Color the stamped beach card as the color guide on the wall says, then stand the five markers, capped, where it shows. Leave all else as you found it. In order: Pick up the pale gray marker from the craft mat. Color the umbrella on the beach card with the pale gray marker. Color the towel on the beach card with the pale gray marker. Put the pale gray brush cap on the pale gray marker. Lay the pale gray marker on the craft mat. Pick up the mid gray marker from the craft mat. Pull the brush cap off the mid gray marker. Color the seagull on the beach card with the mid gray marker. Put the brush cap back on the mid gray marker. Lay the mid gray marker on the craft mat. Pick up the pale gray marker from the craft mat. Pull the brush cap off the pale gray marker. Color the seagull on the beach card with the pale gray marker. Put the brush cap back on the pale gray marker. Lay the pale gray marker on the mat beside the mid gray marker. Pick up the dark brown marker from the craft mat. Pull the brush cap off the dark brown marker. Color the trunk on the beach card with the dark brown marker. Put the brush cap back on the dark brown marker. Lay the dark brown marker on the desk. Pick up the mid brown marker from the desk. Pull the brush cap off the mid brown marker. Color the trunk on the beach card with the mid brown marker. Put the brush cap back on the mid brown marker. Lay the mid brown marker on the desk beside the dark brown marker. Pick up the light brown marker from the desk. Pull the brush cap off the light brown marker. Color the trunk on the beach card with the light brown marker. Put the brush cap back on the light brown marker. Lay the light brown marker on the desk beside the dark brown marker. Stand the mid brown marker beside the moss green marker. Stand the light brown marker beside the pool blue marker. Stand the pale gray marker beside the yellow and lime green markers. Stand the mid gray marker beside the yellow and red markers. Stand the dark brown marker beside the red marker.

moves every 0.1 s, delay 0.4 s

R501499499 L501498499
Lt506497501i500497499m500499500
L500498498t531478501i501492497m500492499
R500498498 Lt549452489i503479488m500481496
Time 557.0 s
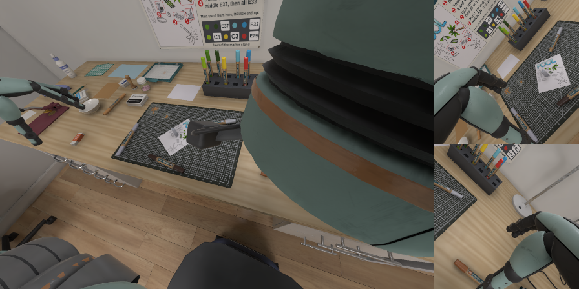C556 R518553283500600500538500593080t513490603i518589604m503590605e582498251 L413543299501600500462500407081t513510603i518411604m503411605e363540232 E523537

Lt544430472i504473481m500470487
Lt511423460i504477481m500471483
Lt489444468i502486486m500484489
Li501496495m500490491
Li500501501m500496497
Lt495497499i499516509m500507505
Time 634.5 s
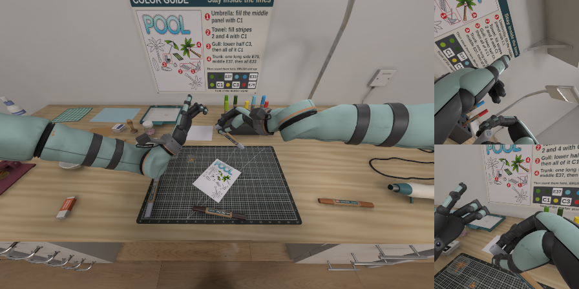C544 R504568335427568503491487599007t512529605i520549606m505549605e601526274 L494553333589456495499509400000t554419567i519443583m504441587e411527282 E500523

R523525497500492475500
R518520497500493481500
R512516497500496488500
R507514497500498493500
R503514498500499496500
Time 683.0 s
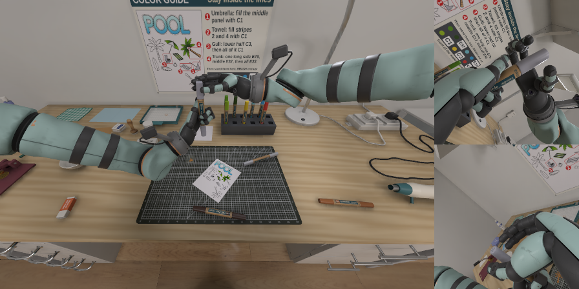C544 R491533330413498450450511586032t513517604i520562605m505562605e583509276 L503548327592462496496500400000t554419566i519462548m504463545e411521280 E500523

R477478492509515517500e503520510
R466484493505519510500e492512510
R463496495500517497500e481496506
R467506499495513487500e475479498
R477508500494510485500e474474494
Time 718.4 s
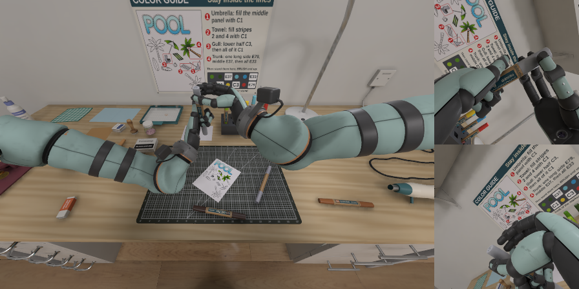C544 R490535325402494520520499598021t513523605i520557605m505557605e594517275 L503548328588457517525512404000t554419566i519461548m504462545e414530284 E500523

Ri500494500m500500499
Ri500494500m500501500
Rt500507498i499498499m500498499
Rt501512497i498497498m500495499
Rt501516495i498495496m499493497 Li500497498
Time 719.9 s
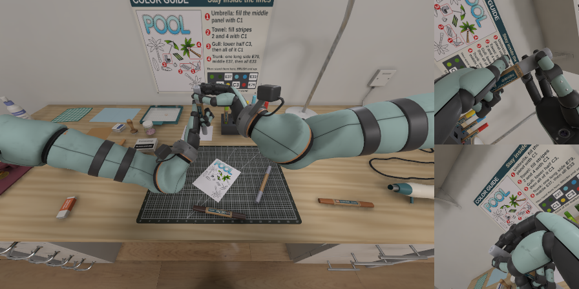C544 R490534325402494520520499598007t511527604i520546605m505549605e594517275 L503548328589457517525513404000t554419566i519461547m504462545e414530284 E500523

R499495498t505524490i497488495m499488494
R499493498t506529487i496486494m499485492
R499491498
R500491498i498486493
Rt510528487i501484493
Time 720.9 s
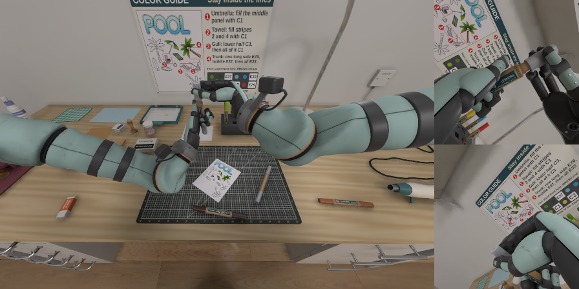C544 R490531324402494520520498598005t511528604i517546605m503547604e594515274 L503548328589458518525513404000t554419566i519461547m504462545e414529284 E500523

R499491497t502519492i501489495m502493496
R499486496t501517494i500489496m502493497
R499483495t501515495m500493497
R499484496t501514495i498490496
R500489497t501514495i498491496m499494497
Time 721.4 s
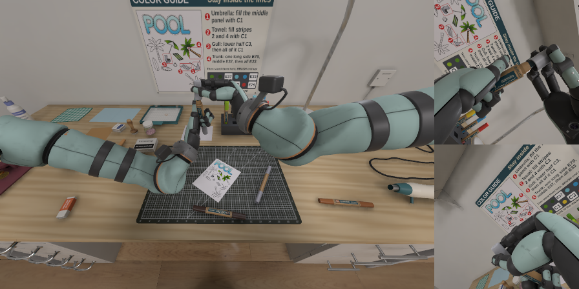C544 R490531324402494520520499598005t513529604i518547606m503546604e594515273 L503548328588457517525513404000t554420566i519461547m504462545e414530284 E500523

R500494498
Ri498493497
Rt501513496
hold
L500499499
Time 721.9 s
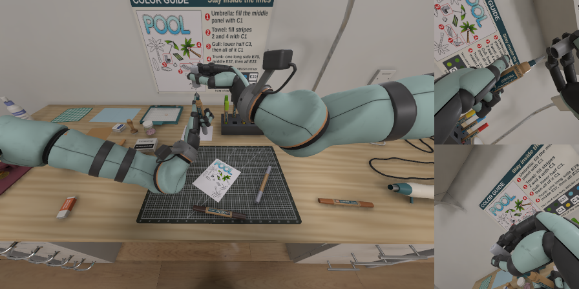C544 R490524323402494520520499598006t513528604i520546605m505547605e594510271 L503548328588457517525513404000t554419566i519461547m504462545e414530284 E500523

R500495499499501501500m500495498 L500503500
R500493499497503502500 L500509501499500499500
R499497502493506505500 L500515503495501494500
R500502506489509508500 L500517506490502490500
R501505510485512511500 L498515508485502485500
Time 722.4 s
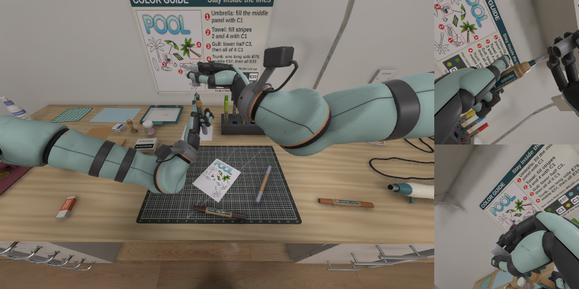C544 R490524323402494520520499598006t513528604i520546605m505547604e594510271 L503548328588457517525512404000t554419566i519461547m504462545e414530284 E500523

R501507512482514513500 L498511507481503480500
R500507512480516515500 L498509507479504478500e501519502
R500507512479517516500 L497509507478504478500e501516501
R501507512478517516500e477495507 L498509506478503478500e500516500
R501508512478517515500e478494505 L498508505478503478500e500515500
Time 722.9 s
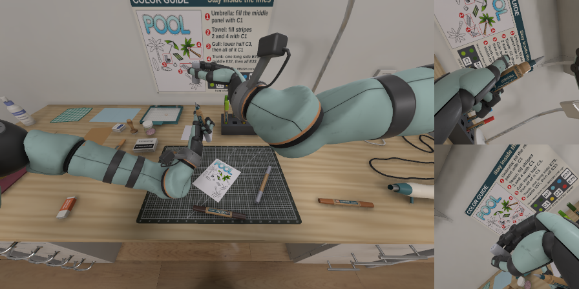C544 R490524326407487534532518593006t513528604i520546605m505547605e590509272 L502556331582447523523494403000t554419566i519461547m504462545e415539286 E500523

R501509511479517515500 L499507505478503478500
R501510510479517516500 L499508504478503478500
R501509510479517516500 L499507503477503478500
R502509509479517515500 L499507502477503478500
R502510508479517515500 L499506501478502478500
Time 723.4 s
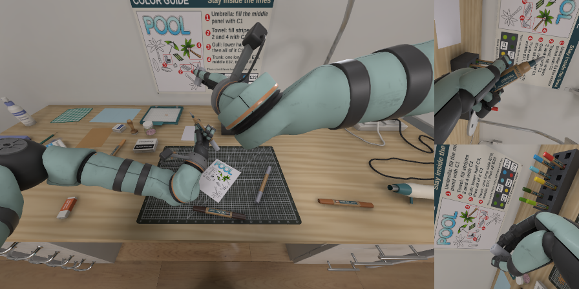C544 R491529335428483568545563563006t513528604i520546605m505547605e579507276 L500561336557431545504448414000t554419566i519461547m504462545e414549286 E500523

R502511508479517516500 L499506500478502478500e496503498
R503512508479517516500 L499506499478502478500
R503513507479516516500 L500505499478502478500
R503513507479516516500 L500505498478502478500
R504513507479517516500 L499505497478502478500
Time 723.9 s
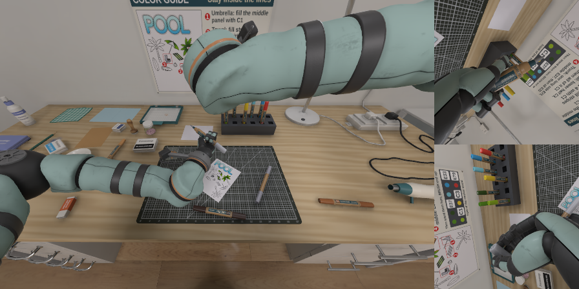C544 R493535341455496589536591522006t513528604i520546605m505547605e570505278 L499566339533436570475423441000t554419566i519461547m504462545e412555285 E500523

R505514506480517516500 L499505497478502478500
R505515505480516516500 L499505496478502478500
R506516504480516517500 L500504494478502478500
R506517503480516517500 L500504494478501477500e490501494
R507518503479516517500 L500504493478501477500
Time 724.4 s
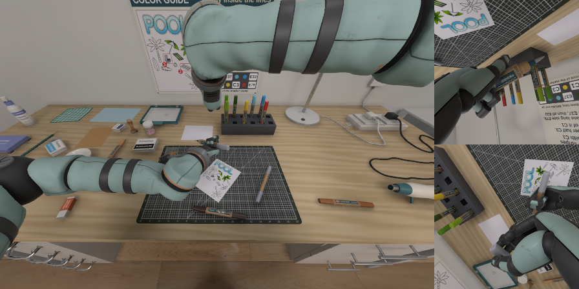C544 R495545347485528595502596472006t513528604i520546605m505547605e564508281 L498571339512466593436426481000t554419566i519461547m504462545e408557283 E500523

R507519502479516516500 L500505492479501478500
R508521501480516516500 L499505492480501478500
R509522500480516517500e507521507 L499505491481501478500
R510523498479516517500t501512496m499494496e509525507 L500505492484501482500
R510524497479516517500e512536508 L500507493488500486500
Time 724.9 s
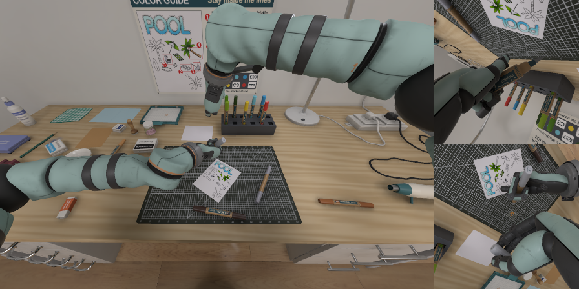C544 R499556349499561579459572444006t513528604i520546605m505547605e563516285 L497576337508505600409459509000t554419566i519461547m504462545e402558280 E500523

R510526496480516517500e514543508 L500513495492500492500
R511529495480516516500e516548505 L501519497496500497500
R512529494480515516500e517547501 L501517499499500499500
R512528492481514516500e516545498 L500512499
R510524492484512514500e513539496 L500505499
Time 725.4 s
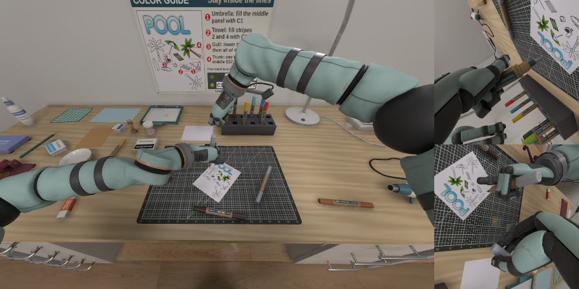C544 R503570348495587549424529441006t513528604i520546605m505547604e569530288 L497581333516533593401499517000t554419566i519461547m504462545e397565275 E500523

R508519493487510511500e508533495
R505513495491506507500t500513496m500495498e503523497
R503507497495503504500
R502503498498502502500 L500499499
hold
